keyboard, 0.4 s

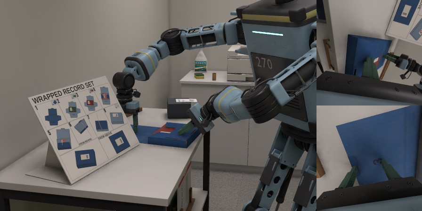R -142 545 1775, 3 100 0, 93 -3 -36, 71. L 84 519 1638, -73 62 27, -58 -78 23, 0. Base. Camera 564, 0 24 97, 100 1 0

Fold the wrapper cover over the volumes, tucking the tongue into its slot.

R> a14 r7 w16 x1
